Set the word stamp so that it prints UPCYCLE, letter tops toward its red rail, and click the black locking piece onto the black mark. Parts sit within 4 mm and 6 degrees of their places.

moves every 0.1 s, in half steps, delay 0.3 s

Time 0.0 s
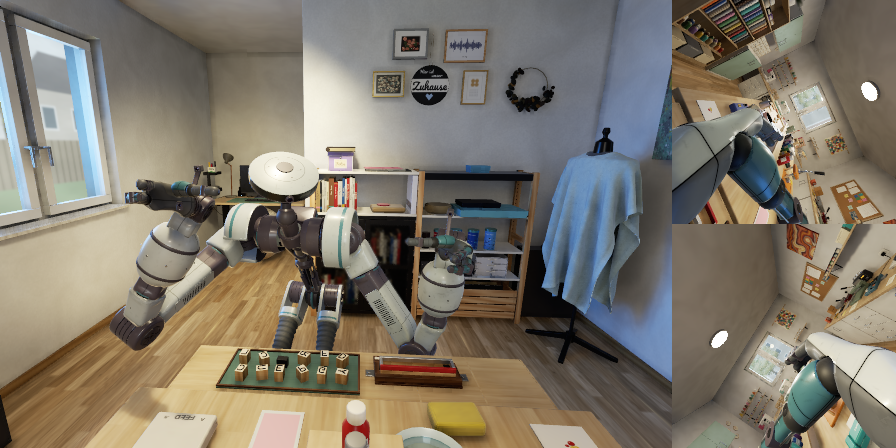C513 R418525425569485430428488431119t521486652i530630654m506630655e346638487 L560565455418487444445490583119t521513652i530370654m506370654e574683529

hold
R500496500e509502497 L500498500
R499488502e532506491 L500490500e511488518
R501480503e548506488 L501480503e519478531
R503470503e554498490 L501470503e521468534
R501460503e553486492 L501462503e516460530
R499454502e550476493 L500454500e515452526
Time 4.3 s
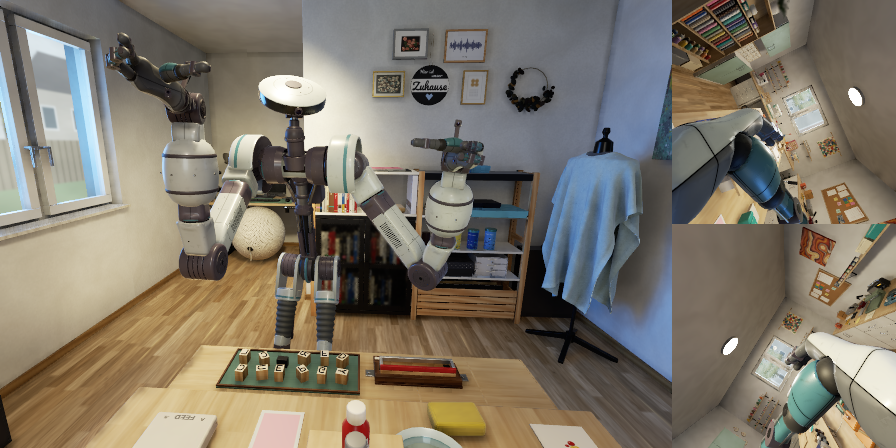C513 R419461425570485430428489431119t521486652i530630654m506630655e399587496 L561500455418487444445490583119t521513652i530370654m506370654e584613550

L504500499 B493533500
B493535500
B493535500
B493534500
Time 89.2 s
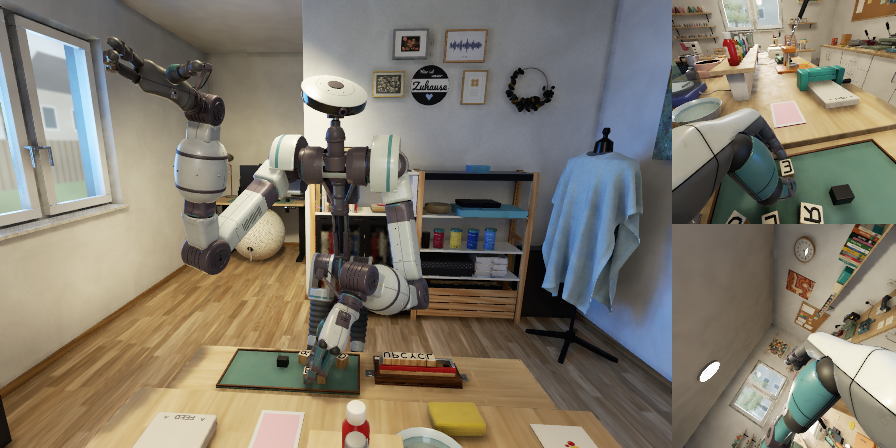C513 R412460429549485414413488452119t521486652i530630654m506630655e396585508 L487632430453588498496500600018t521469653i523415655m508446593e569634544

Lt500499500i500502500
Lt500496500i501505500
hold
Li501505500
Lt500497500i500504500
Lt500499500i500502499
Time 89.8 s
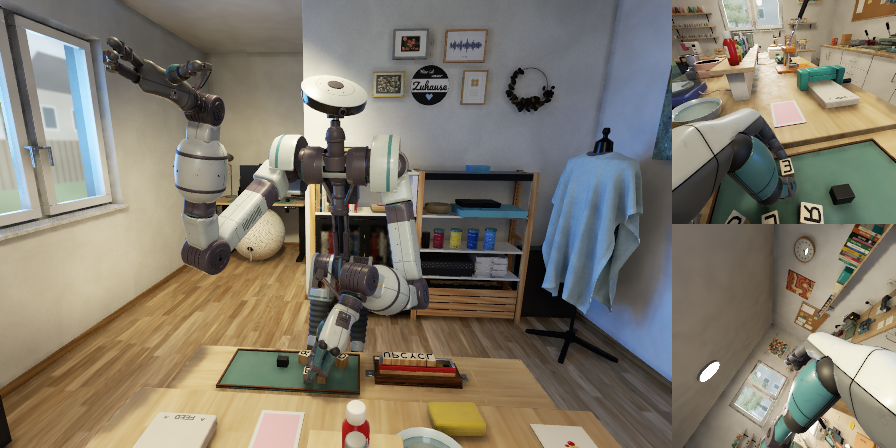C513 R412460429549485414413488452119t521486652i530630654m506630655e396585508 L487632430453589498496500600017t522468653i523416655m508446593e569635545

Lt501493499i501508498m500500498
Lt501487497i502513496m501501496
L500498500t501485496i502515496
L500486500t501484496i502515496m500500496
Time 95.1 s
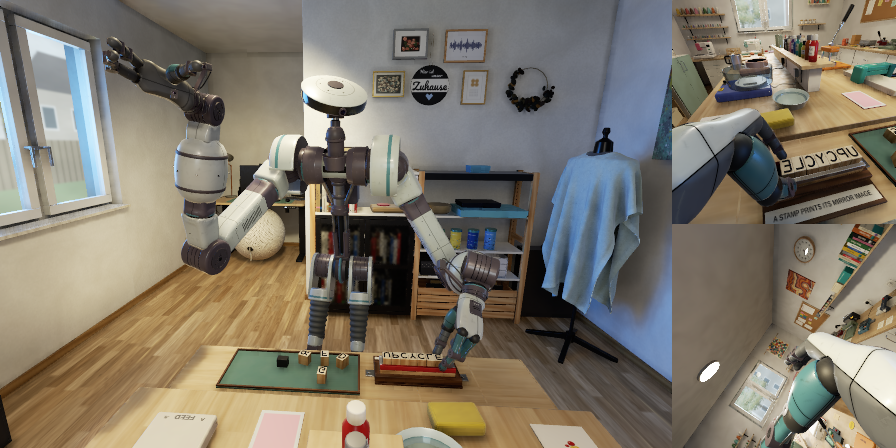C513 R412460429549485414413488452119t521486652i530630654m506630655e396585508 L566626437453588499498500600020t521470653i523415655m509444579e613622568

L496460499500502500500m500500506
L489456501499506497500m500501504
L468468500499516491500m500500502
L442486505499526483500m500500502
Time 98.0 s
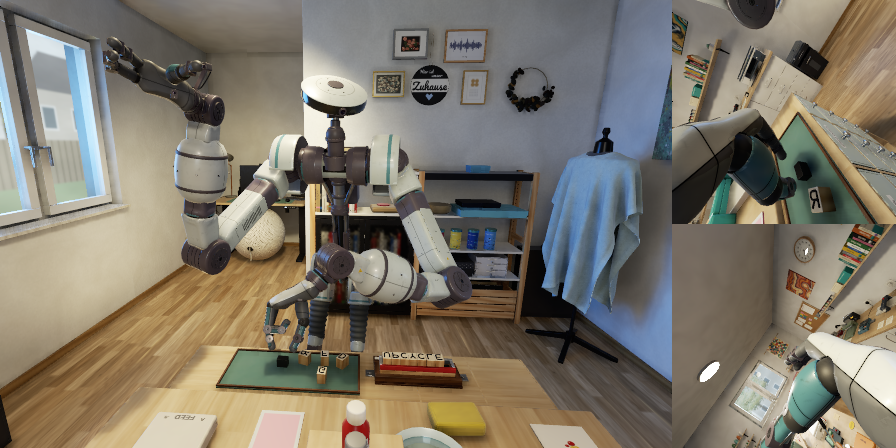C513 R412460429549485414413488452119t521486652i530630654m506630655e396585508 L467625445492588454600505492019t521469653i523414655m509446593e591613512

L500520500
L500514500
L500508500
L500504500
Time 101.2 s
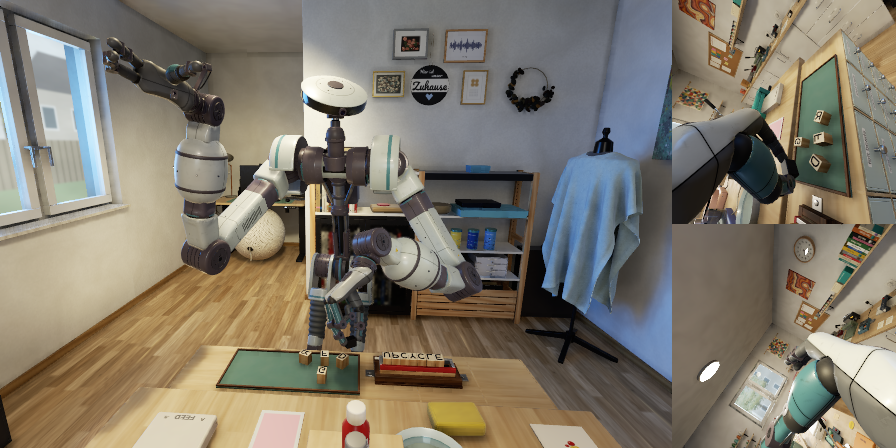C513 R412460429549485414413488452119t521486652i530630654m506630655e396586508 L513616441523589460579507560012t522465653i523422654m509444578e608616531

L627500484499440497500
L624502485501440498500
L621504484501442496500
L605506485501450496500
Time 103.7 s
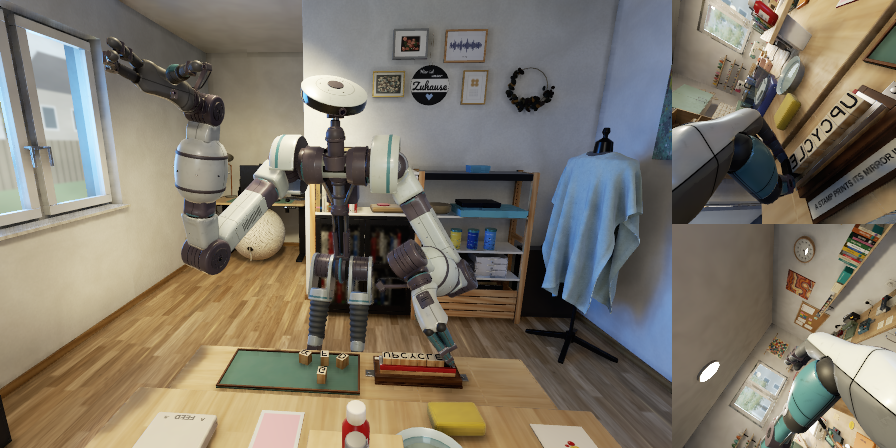C513 R412460429549485414413488452119t521486652i530630654m506630655e396585508 L569624437547588495501506600012t522465653i523422654m509444578e611620548

hold
hold
hold
Lt501492498i501508498
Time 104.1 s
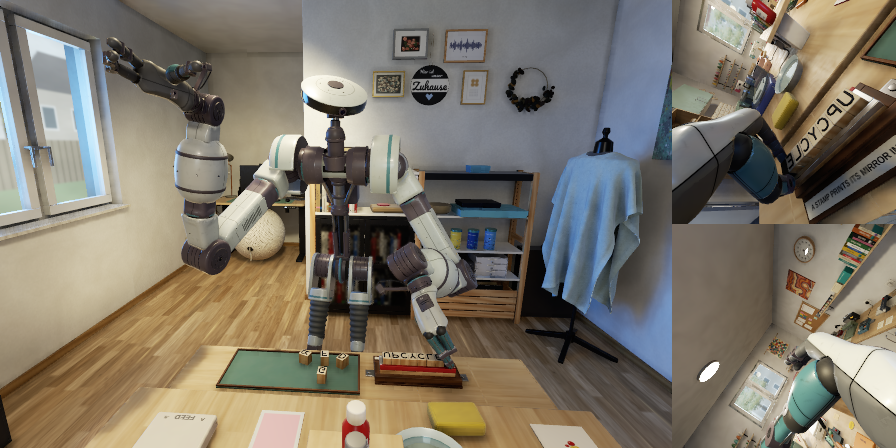C513 R412460429549485414413489452119t521486652i530630654m506630655e396585508 L569626436547588494501506600012t522465653i523422654m509444578e611620549

Lt499500500i500501500
Lt500501500i500499500
hold
Lt500501500i500499500
hold
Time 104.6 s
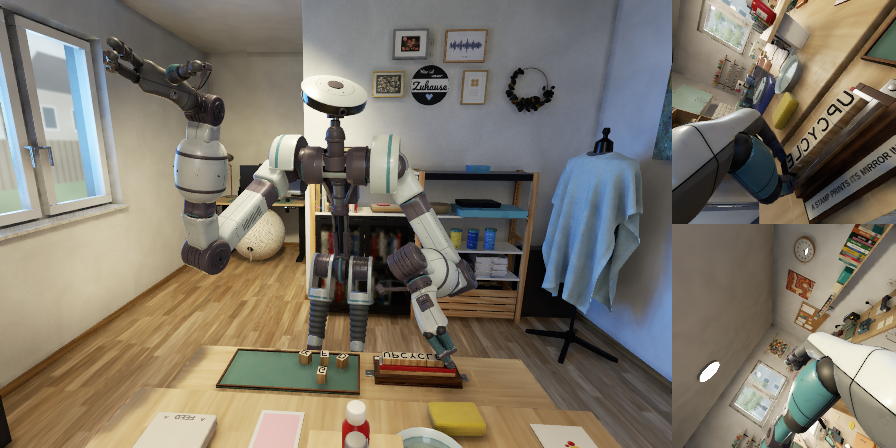C513 R412460429549485414413488452119t521486652i530630654m506630655e396585508 L569626436547588494501506600013t521466653i523421655m509444578e611620549

Lt500503500i499497500
hold
Lm500500502
Lt501500500i500498500m500501507
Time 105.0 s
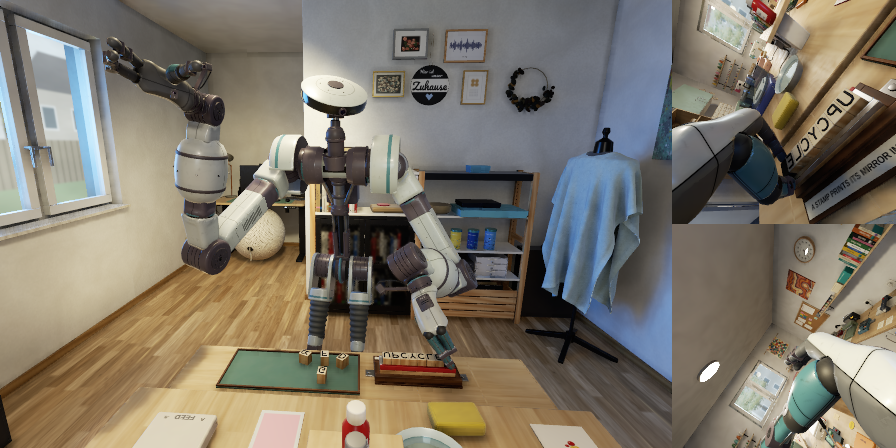C513 R412460429549485414413488452119t521486652i530630654m506630655e396585508 L569626437547588494501506600015t521467653i523420655m509444578e611620549

L502496501500500506500t500499500i500498500m500502509
L504490499502500520500m500502509e508498509
L508484501503500537500
L515478500504500554500m500501504
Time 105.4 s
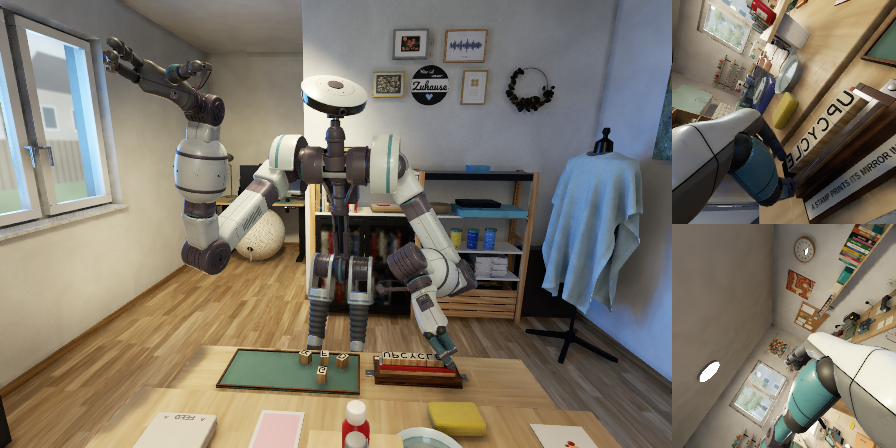C513 R412460429549485414413488452119t521486652i530630654m506630655e396585508 L569626437547588494501506600019t522469653i523416655m509445583e611620549

L515478499503500556500m499500503
L513482498502500547500
L509488499501500530500m500499502
L504496501502500513500
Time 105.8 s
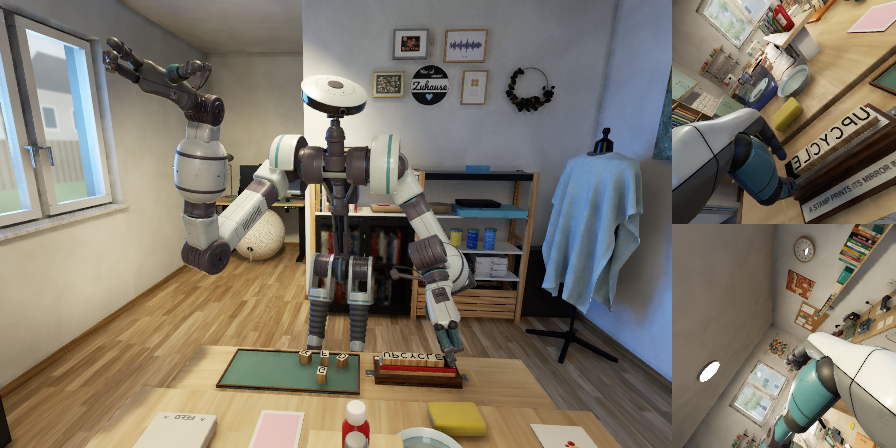C513 R412460429549485414413489452119t521486652i530630654m506630655e396585508 L570623437519598496500504600017t521469653i523415655m509447590e611621553

Lm500499501
hold
hold
L498502499t500497500i500504500
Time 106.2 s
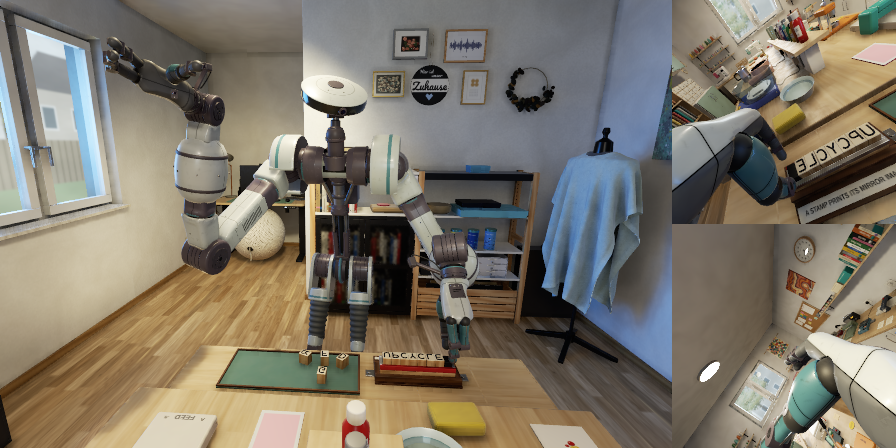C513 R412460429549485414413488452119t521486652i530630654m506630655e396585508 L571621437500600497499503600018t521469653i523415655m509446592e610622556

Lt500496500i500506500
L501504498t500496500
L501504498t500496500i501506500
L500504500t500497500i501506500
L500502500497502501500t500497500i501506500
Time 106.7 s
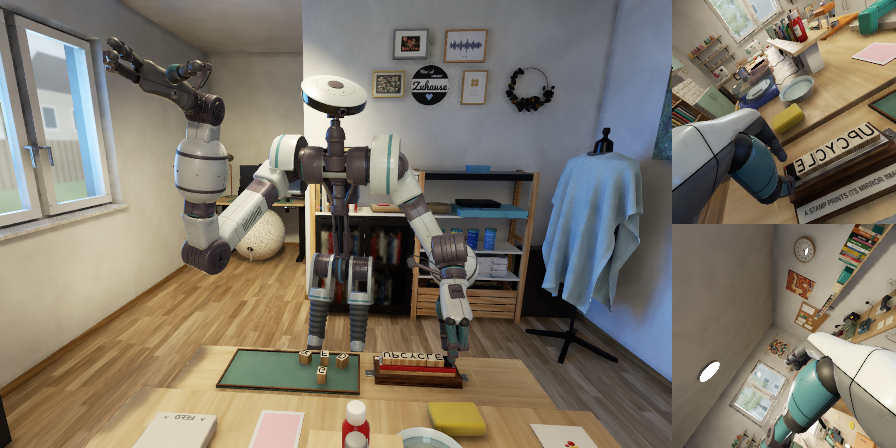C513 R412460429549485414413488452119t521486652i530630654m506630655e396585508 L570621437501600497499503600014t521467653i523418655m508446593e610622556

L500502500t500497500i501506500
L500504500t500496500i501506500
L498502499t500496500i501506500
L498502499t499496500i500506500
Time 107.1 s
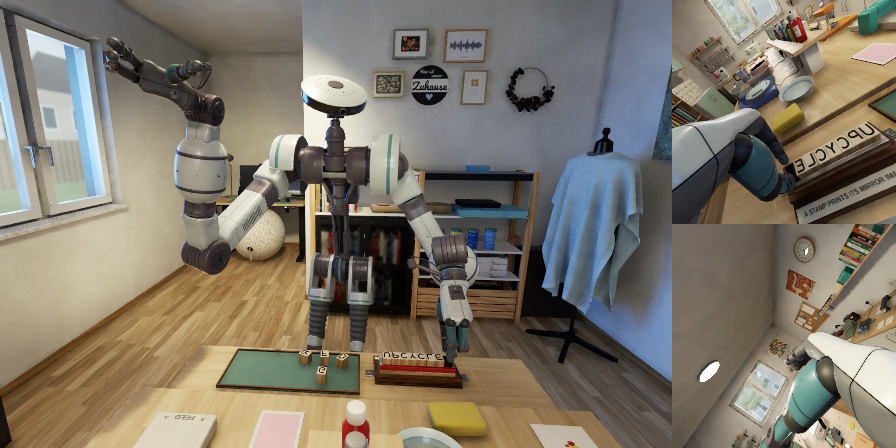C513 R412460429549485414413488452119t521486652i530630654m506630655e396585508 L570622436500600496500504600006t522462653i524426655m508446593e610622557

L500504500t499496500i500505500
L500508500t500496500
L500512500t500496500
L500516500t500496500
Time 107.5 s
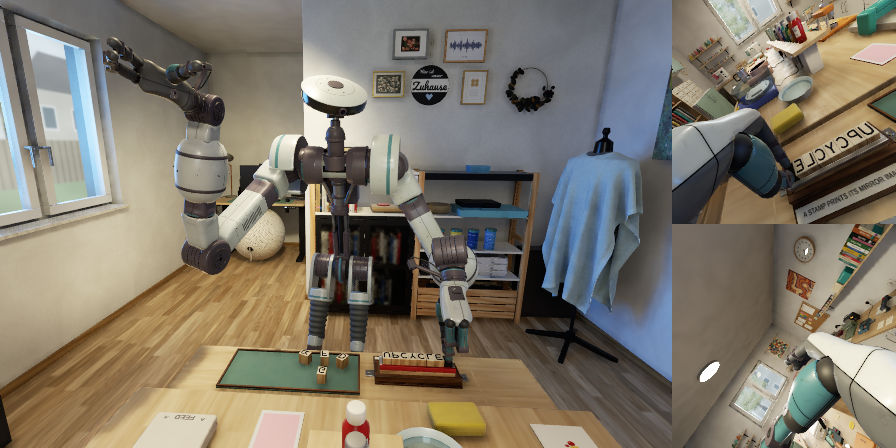C513 R412460429549485414413488452119t521486652i530630654m506630655e396585508 L570622436500600496500504600000t521458653i525432656m508446593e610622558

L500522500t501494498i502508497
L500530500t501495498m500500498
L502536501m500500497
L502540501t501494498i501508497
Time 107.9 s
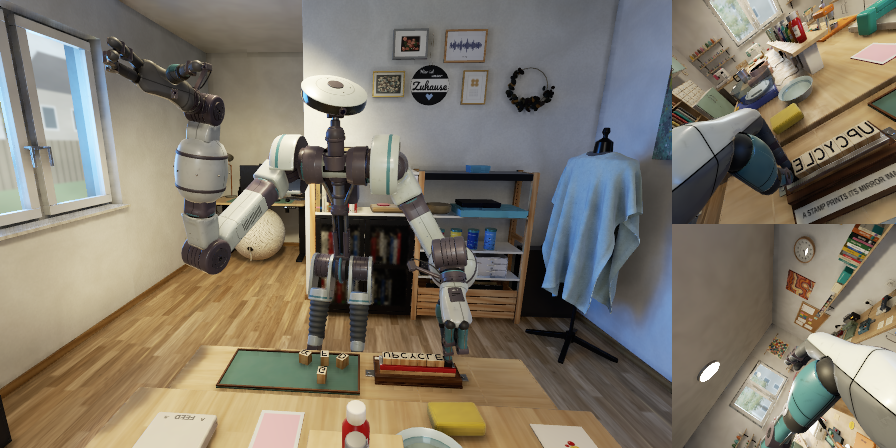C513 R412460429549484414413488452119t521486652i530630654m506630655e396585508 L570623436500600495500505600000t521455653i525435655m508446593e610623558

L499542502
L499546502504500499500
hold
hold
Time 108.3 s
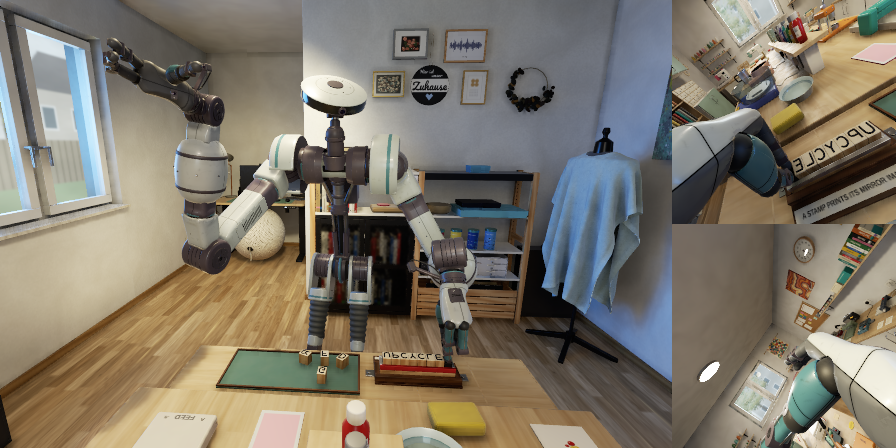C513 R412460430549485414413489452119t521486652i530630654m506630655e396586509 L570624436500600494500506600000t521456653i526437655m508445590e609623559

L501532503t501494499i501506498m500500499
L501516503t501502500i499496501m500501500
L501500503t501516501i497476503m500500502
L501480503t501526501i496467501m500500503
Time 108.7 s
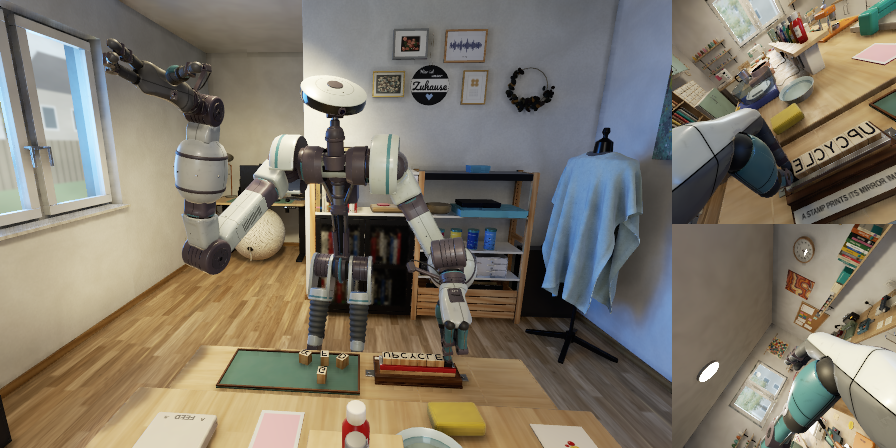C513 R412461430549485414413489452119t521486652i530630654m506630655e396586509 L570624436500600494499506600000t520456653i525437654m508445590e609623559

L501452504501500496500t500527500i496466500
L501430509501500492500t500515499i498473496
L503428524499500477500i500490497m500500501
L505430537498500461500i500499499
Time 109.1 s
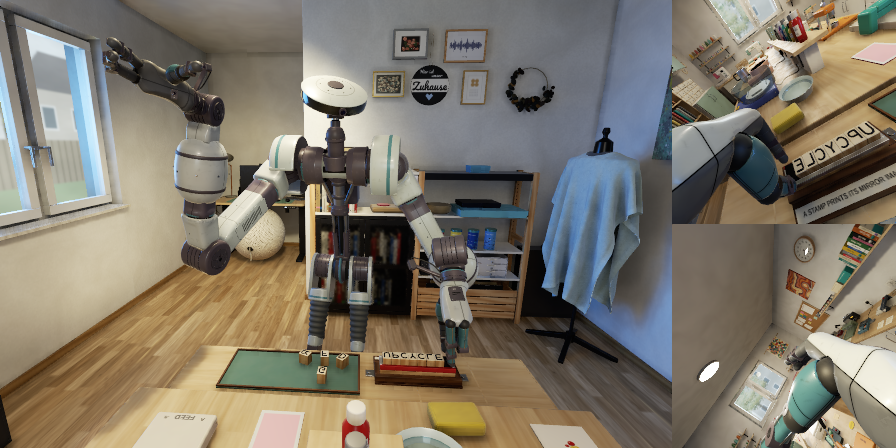C513 R412460429549485414413488452119t521486652i530630654m506630655e396586508 L570621436500600496500504600024t521474654i522414658m508446592e610623558

L508440549497500451500
L509450551497500449500
L508464542499498458500
L504476528500498473500
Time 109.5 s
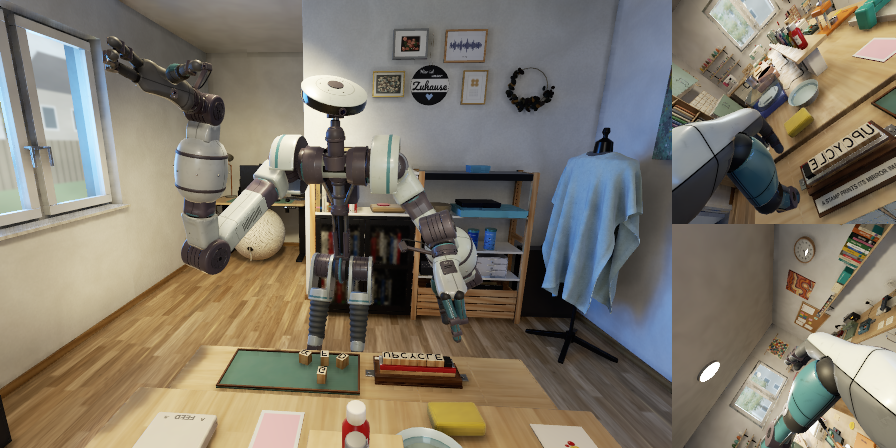C513 R412460429549484414413488452119t521486652i530630654m506630655e396585508 L572606442520598494501506600041t521484653i521399654m508446593e615617550

L502490513500500485500
hold
hold
hold
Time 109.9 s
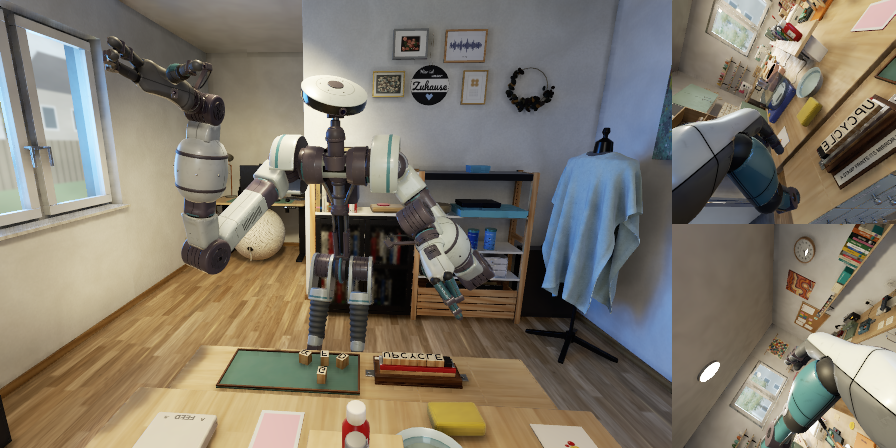C513 R412460429549484414413488452119t521486652i530630654m506630655e396585508 L574598450545589493502507600041t521484653i521401655m508446593e623610544

hold
hold
hold
L500504500
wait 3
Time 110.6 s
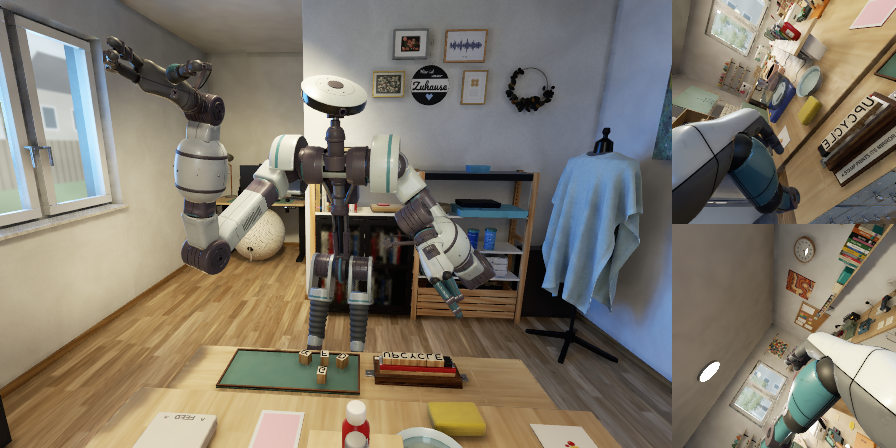C513 R412460429549485414413488452119t521486652i530630654m506630655e396585508 L574598450546589493502506600041t521484653i521401655m508446593e624609544

hold
hold
hold
hold
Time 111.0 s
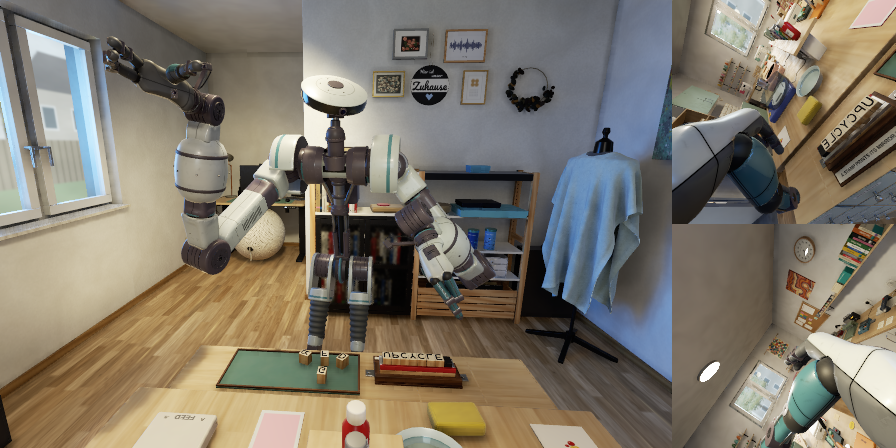C513 R412460429549485414413488452119t521486652i530630654m506630655e396585508 L574599450546589493502506600041t521484653i521401655m508446593e624610544

hold
hold
hold
hold
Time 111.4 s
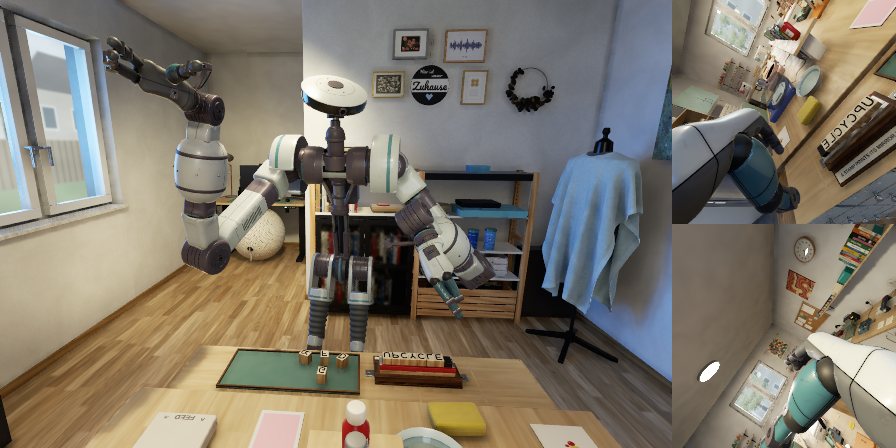C513 R412460429549485414413488452119t521486652i530630654m506630655e396585508 L574599450546589493502506600041t521484653i521401655m508446593e624610544

done
